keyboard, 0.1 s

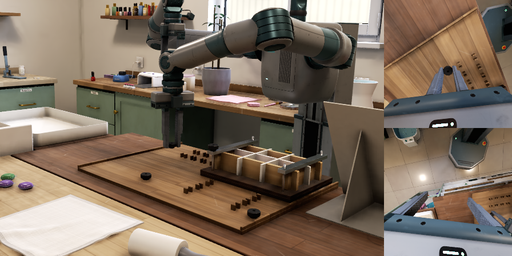R -74 152 1837, 0 100 0, 46 0 -89, 128. L -55 364 1456, 0 100 0, 91 0 42, 29. Base. Camera 425, 1 21 98, 100 -3 0

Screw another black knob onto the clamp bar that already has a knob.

L> d12 r15 s1 q10 x28
